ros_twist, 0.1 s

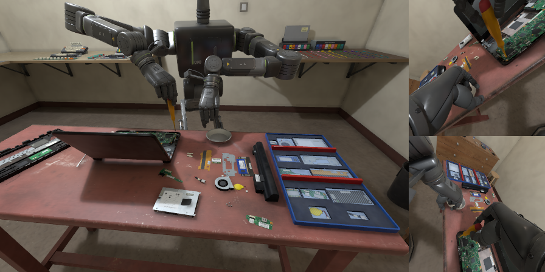R 462 -191 151, -4 12 -99, 77 64 4, 8, tips 15 30 124, 15 60 126, 7 45 63, -10 43 56, -22 41 51. L 450 -63 43, 0 0 -100, -94 33 0, 9, tips 15 -30 125, 15 -64 126, 6 -43 75, -10 -40 66, -21 -39 60. Base. Camera 1098 -165 399, -83 12 -54, 16 99 -2

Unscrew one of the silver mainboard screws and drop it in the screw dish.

right_twist: {linear: {x: -0.006, y: 0.002, z: -0.002}, angular: {x: 0.01, y: 0.00, z: -1.15}}
right_gripper: {position: 0.000}
right_thumb: {thumb_x: 0.000, thumb_y: 0.000, thumb_z: 0.000}
right_index: {index_x: 0.000, index_y: 0.000, index_z: 0.000}
right_middle: {middle_x: 0.000, middle_y: 0.000, middle_z: 0.000}
right_ring: {ring_x: 0.000, ring_y: 0.000, ring_z: 0.000}
right_little: {little_x: 0.000, little_y: 0.000, little_z: 0.000}
left_twist: {linear: {x: 0.000, y: 0.000, z: 0.000}, angular: {x: 0.00, y: 0.00, z: 0.00}}
left_gripper: {position: 0.009}
left_thumb: {thumb_x: 0.000, thumb_y: 0.000, thumb_z: 0.000}
left_index: {index_x: 0.000, index_y: 0.000, index_z: 0.000}
left_middle: {middle_x: 0.000, middle_y: 0.000, middle_z: 0.000}
left_ring: {ring_x: 0.000, ring_y: 0.000, ring_z: 0.000}
left_little: {little_x: 0.000, little_y: 0.000, little_z: 0.000}
cmd_vel: {linear: {x: 0.000, y: 0.000}, angular: {z: 0.00}}
